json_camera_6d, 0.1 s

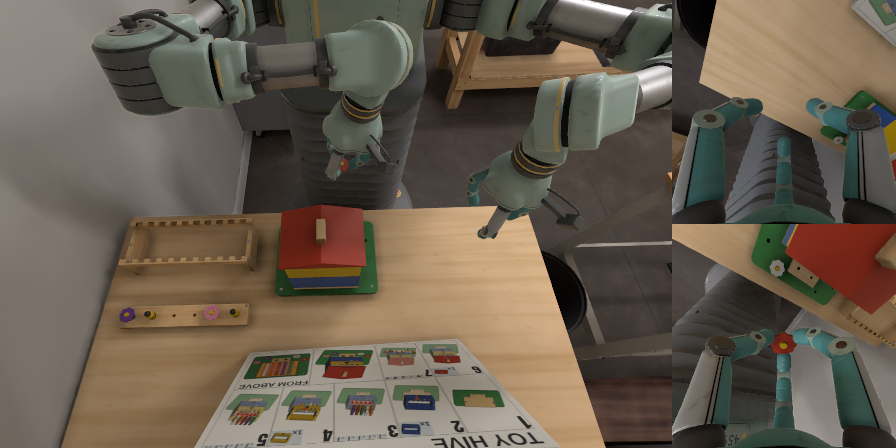R 10 -115 616, -16 36 92, -99 -5 -16, 25, tips 0 -21 146, 18 10 146, -17 10 146. L 274 -16 580, 4 46 89, -46 80 -39, 57, tips 0 37 147, 31 -18 146, -32 -18 147. Base. Camera 705, -3 -46 -89
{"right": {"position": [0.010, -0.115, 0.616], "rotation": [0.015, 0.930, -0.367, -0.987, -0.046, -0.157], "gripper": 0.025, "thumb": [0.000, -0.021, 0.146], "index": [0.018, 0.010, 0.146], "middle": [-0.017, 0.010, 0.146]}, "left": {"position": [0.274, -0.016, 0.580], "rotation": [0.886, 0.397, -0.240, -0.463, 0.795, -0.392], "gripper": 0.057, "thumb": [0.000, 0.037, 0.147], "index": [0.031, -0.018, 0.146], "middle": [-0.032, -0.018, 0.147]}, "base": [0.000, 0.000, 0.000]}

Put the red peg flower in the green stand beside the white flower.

{"right": {"position": [0.038, -0.113, 0.614], "rotation": [0.238, 0.903, -0.357, -0.953, 0.148, -0.263], "gripper": 0.010, "thumb": [0.000, -0.018, 0.145], "index": [0.015, 0.008, 0.145], "middle": [-0.014, 0.007, 0.145]}, "left": {"position": [0.274, -0.016, 0.580], "rotation": [0.886, 0.398, -0.240, -0.463, 0.795, -0.392], "gripper": 0.057, "thumb": [0.000, 0.037, 0.147], "index": [0.032, -0.018, 0.146], "middle": [-0.032, -0.018, 0.147]}, "base": [0.000, 0.000, 0.000]}
